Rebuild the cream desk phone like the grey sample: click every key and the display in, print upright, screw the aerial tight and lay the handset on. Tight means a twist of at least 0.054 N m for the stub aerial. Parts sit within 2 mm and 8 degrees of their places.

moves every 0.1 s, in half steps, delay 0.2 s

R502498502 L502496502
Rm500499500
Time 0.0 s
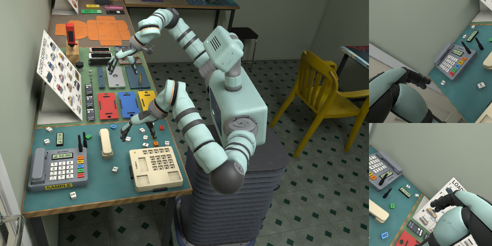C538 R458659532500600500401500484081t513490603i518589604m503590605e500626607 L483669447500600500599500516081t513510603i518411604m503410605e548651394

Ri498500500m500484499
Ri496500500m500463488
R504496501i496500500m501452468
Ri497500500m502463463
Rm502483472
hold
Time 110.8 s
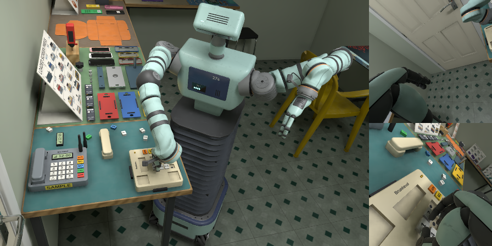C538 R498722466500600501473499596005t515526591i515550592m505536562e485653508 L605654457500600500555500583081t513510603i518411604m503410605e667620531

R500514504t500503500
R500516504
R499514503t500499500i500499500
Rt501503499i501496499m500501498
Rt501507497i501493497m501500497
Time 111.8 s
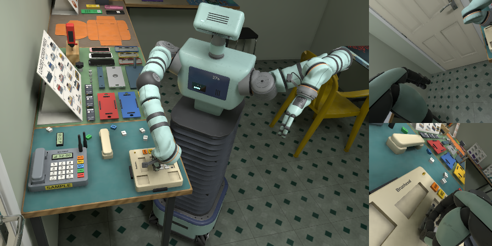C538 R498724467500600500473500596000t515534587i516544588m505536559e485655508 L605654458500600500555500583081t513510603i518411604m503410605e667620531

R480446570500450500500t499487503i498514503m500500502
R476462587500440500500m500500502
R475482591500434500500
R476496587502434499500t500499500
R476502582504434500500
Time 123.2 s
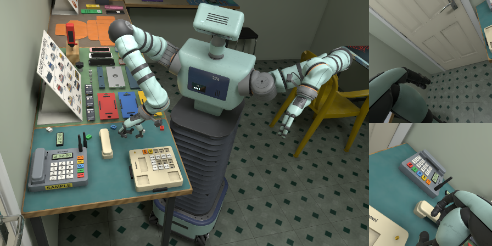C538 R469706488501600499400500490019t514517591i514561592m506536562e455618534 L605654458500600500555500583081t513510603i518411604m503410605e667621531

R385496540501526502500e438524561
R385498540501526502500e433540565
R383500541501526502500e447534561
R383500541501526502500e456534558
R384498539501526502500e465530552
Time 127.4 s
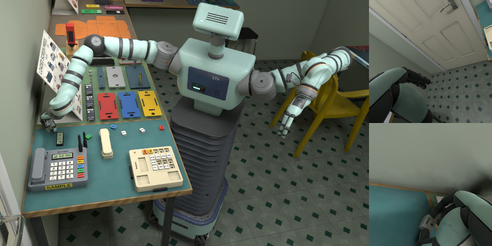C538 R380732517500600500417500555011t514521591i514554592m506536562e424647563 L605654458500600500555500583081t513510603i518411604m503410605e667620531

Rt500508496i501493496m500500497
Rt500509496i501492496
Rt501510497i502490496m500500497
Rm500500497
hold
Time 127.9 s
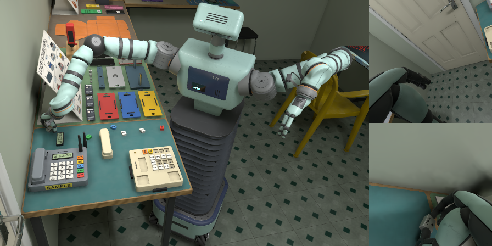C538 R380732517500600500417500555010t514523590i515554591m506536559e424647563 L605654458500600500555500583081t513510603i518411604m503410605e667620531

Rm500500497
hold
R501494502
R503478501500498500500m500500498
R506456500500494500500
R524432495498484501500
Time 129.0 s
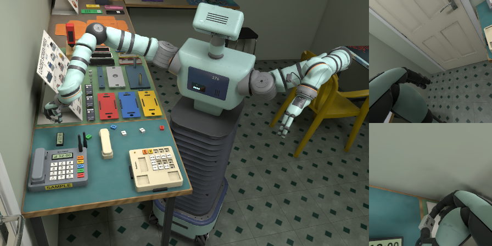C538 R393713513500600497406501534010t515523591i515554592m506537553e425635574 L605654458500600500555500583081t513510603i518411604m503410605e667620531

R614482467496450495500e506484500
R615488466496448495500e507484491
R615492466496444495500e508488482
R614496467496444495500
R613496465495442493500
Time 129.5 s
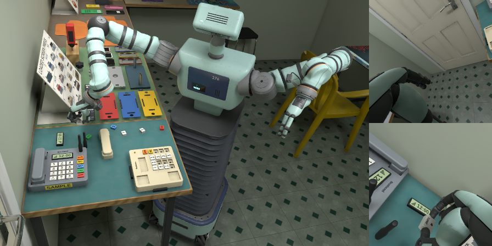C538 R421708504503600495400503492010t515523591i515554592m506537553e427631574 L605654458500600500555500583081t513510603i518411604m503410605e667620531

R611498466497442493500
R609498466497442493500
R607498467497442493500
R607498467499442492500
R610500468499442492500e521496445
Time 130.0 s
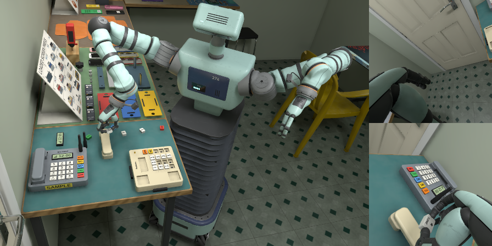C538 R451707494510599496419505442010t515523591i515554592m506537553e429630566 L605654458500600500555500583081t513510603i518411604m503410605e667621531

R609498466499444492500
R609496466500444494500
R613498465500442494500
R615498464501442491500
R617498463501442491500
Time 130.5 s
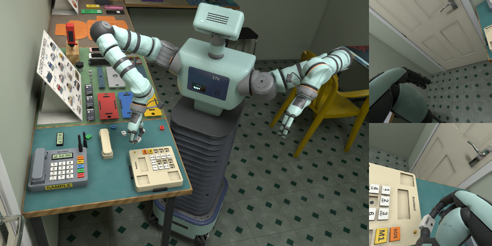C538 R484707484515599504466509406010t515523591i515553592m506537553e437629547 L605654458500600500555500583081t513510603i518411604m503410605e667620531

R617498463502446493500
R617498463502448493500
R617498463502450493500
R617498465502454495500
R615498466502456495500
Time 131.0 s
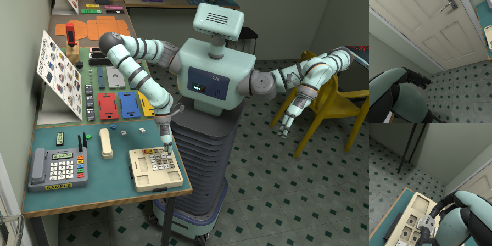C538 R513707474516598514513512402010t515523591i515553592m506537553e448631531 L605654458500600500555500583081t513510603i518411604m503410605e667620531

R604496468500464496500
R587496475500472496500
R564498484500480496500
R543498490499488496500
R521498494
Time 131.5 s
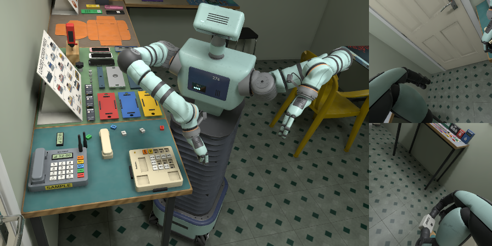C538 R542707465511597523548514414010t515523591i515553592m506537553e468638516 L605654457500600500555500583081t513510603i518411604m503410605e667620531

hold
hold
hold
hold
R500496504
R498496505
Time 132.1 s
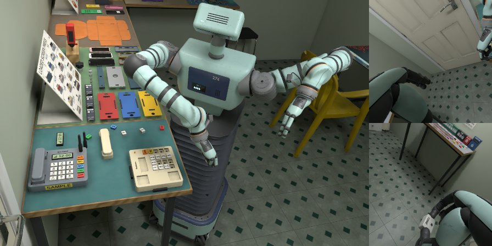C538 R548708463512597523553513416010t515523591i515553592m506537553e472640513 L605654458500600500555500583081t513510603i518411604m503410605e667620531

hold
hold
hold
B500500496
B500501483
B501502466
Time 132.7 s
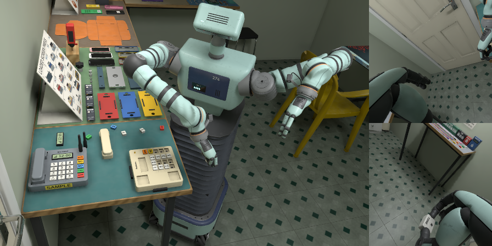C538 R548707464512597523553513416010t515523591i515554592m506537553e472640513 L605654458500600500555500583081t513510603i518411604m503410605e667620531

B501502452
B501502443
B501503439
B501503440
B501502448
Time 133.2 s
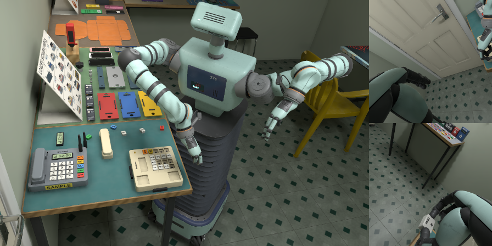C538 R530708466515597520539513409010t515523591i515554592m506537553e462640530 L585654450500600500568500573081t513510603i518411604m503410605e657620510

B501502462
B500501479
hold
hold
hold
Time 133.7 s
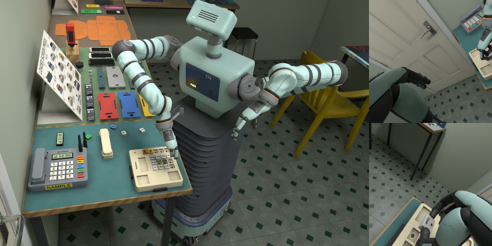C538 R514708470518597518525513404010t515523591i515554592m506537553e457640541 L567654447500600500578500562081t513510603i518411604m503410605e649620499

R500498503t501509496i501489494
hold
hold
hold
hold
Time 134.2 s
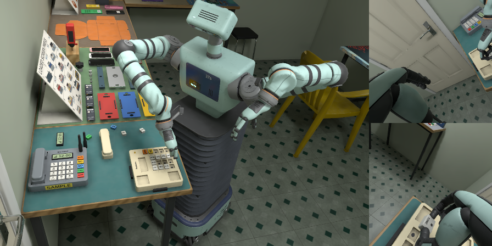C538 R514708471518597518525513404010t515523591i515554592m506537553e457640541 L567654447500600500578500562081t513510603i518411604m503410605e649620499

R500512503
R500528503
R498542501
R497548503
R500538503
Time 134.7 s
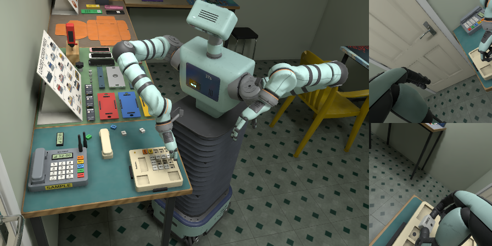C538 R515711471518597518525513404010t516523591i515554592m506537553e457642540 L567654447500600500578500562081t513510603i518411604m503410605e649620499

R501524504
R501514504
R500506503
hold
hold
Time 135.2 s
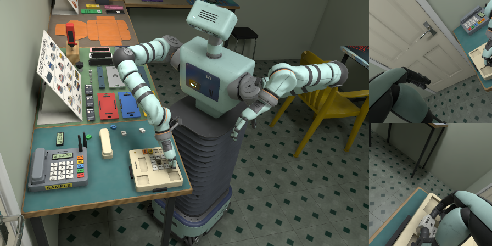C538 R515721471518597518525513404010t516523591i515554592m506537553e458648539 L567654447500600500578500562081t513510603i518411604m503410605e649620499

hold
R500502503500496500500
R498508504
R500508503
R500506503
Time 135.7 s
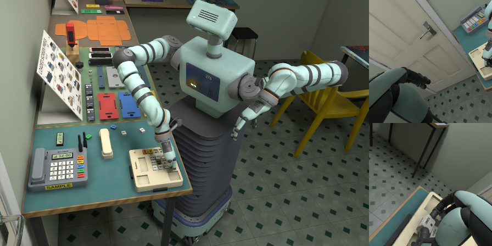C538 R514722470518597519527513405010t516523591i515554592m506537553e458649539 L567654447500600500578500562081t513510603i518411604m503410605e649620499

R499502498
R497500497498498501500
R500500500492498509500
R500500503487498518500t499509496i502489494
R501500504485498523500
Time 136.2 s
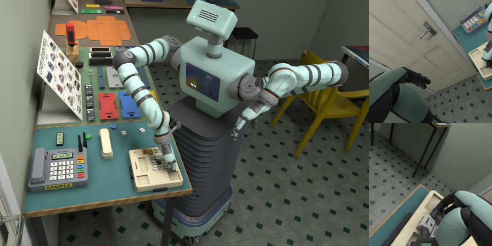C538 R514724470516597518527513405010t516522591i515553592m506537553e458650538 L567654447500600500578500562081t513510603i518411604m503410605e649620499

R501500504484498521500
R500498503490498513500
R500498503
hold
hold
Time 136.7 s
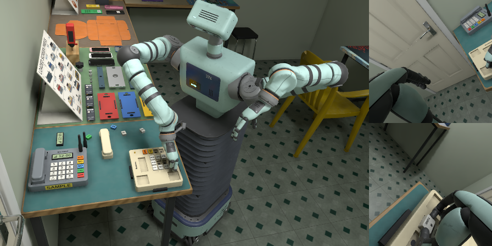C538 R514724470500600506528506404010t515522591i515553592m506537553e462643537 L567654447500600500578500562081t513510603i518411604m503410605e649620499

Rt499507497i501492496
Rt500502499i501497499
Rt500499500i500501500
Rt500498500
Rt500497500i500502500
Rt500497500i500502500
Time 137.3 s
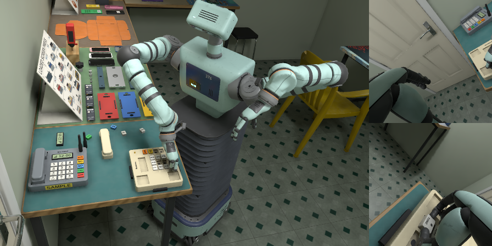C538 R514724470500600506528506404012t515522591i515554592m506537553e462643537 L567654447500600500578500562081t513510603i518411604m503410605e649620499

Rt499497500i499503500
hold
R500494503t499500500i499502500
R501488504496500501500t500501500
R501480504490502500500t500504499i501497500m500499510
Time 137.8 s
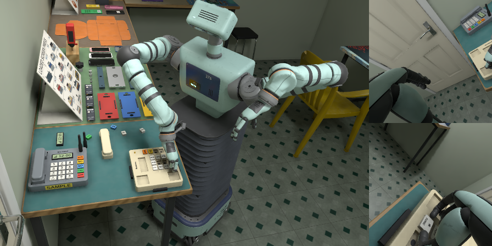C538 R514724470500600506528506404017t515518591i514557592m506537553e462643537 L567654447500600500578500562081t513510603i518411604m503410605e649620499

R502482506492502499500t500509499i500495500
R502488506494500499500t500512499
R501494504i500495500
Ri501495500
R501500504t500497500i500499499
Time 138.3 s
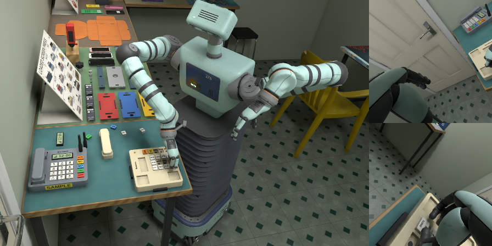C538 R514721470500600500527500404005t514527590i515554592m506536562e461642538 L567654447500600500578500562081t513510603i518411604m503410605e649620499

R501504504498500501500t500497499i501496498m500500499
R500508503t500498500i500498500m499500500
R500512503t500499500i500500501
R498514504t501504499i501497499m500500499
R498514504t501508497i501493497m500500497
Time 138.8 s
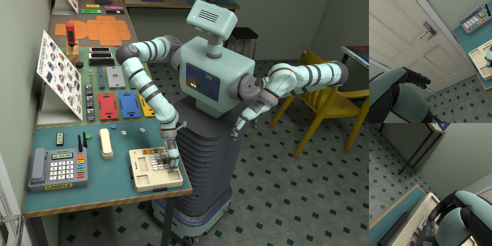C538 R514723470499600500527500404002t514528590i515549591m505536562e461643537 L567654447500600500578500562081t513510603i518411604m503410605e649620499

Rt501510496i501491496
R500510503m500500497
Rm500500497
Rt501504499i501496500
R498504504i500497500m500500498
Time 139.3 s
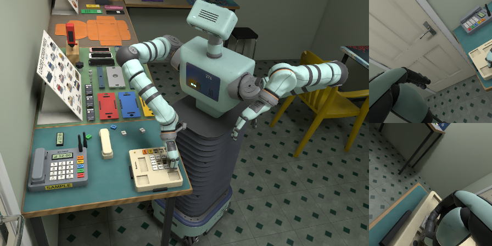C538 R514724470500600500527500404000t515534587i516544588m505536559e461644537 L567654447500600500578500562081t513510603i518411604m503410605e649620498

R497488505500504500500t500499501i500501502m500500501
R491466508500510500500t499491503i498510503m500500503
R467446516500528500500t499486503i498515503m500500504
R440442531500546500500t499487503i498514502m500500504
R422458540500556500500m500500502
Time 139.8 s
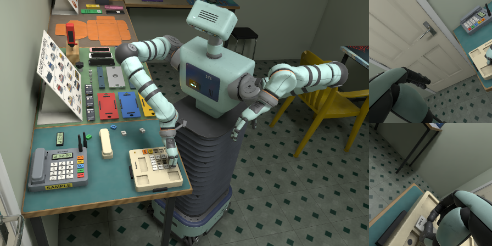C538 R512720471500600500520500402000t515530589i516548590m505536559e460642538 L567654447500600500578500562081t513510603i518411604m503410605e649620499

R413478542500562500500t500496500m500500502
R416492539501564502500
R419498537501564502500
R424500536501564502500
R425502535501564502500
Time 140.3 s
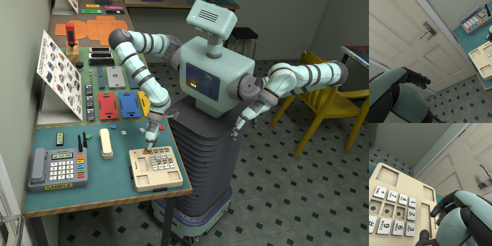C538 R488713481500600499459499409016t514519591i514559592m505536562e452632549 L567654447500600500578500562081t513510603i518411604m503410605e649620499

R425502535501564502500
R426502536501564502500
R428502535501564502500
R427502534501564502500
R425502535500564500500
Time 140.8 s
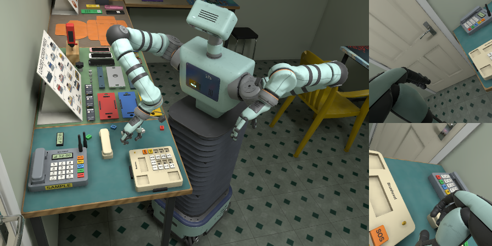C538 R470714490500600500418500443016t514519591i514559592m505536562e450630553 L567654447500600500578500562081t513510603i518411604m503410605e649620499

R425502535500564500500
R424502536501564502500
R421502539501564502500
R416502539501564502500
R412504540501562502500
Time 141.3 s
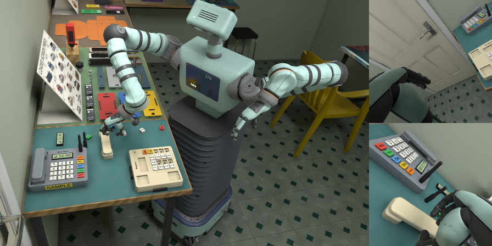C538 R449715499500600499400500501016t514519591i514559592m505536562e446631556 L567654447500600500578500562081t513510603i518411604m503410605e649620499

R415504541500556500500
R422502537500546500500
R441500529501532502500
R461500521501522502500
R479498512
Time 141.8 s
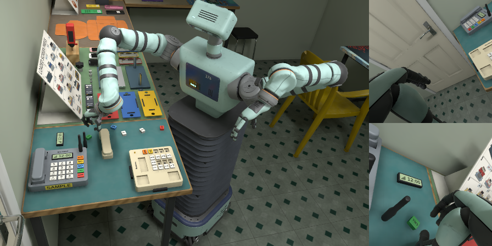C538 R426716509500600500415500552016t514519591i514559592m505536562e441635561 L567654447500600500578500562081t513510603i518411604m503410605e649620499

R494498505498502501500
R501498502
hold
R501500502
R501512502
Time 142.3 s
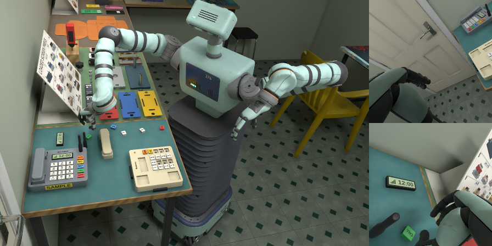C538 R423716510500600500417500556016t514519591i514559592m505536562e440636562 L567654447500600500578500562081t513510603i518411604m503410605e649620499

R503530503500498500500
R503546503
R503556503500498500500
R500548503
R500532503
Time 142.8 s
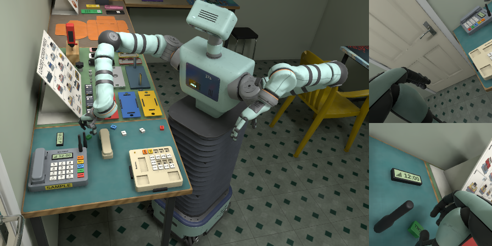C538 R423725510500600500417500555016t514519591i514559592m505536562e440640560 L567654447500600500578500562081t513510603i518411604m503410605e649620499

R500514503
hold
hold
Rt500503500i500497500
Rt500505500i500495500
hold
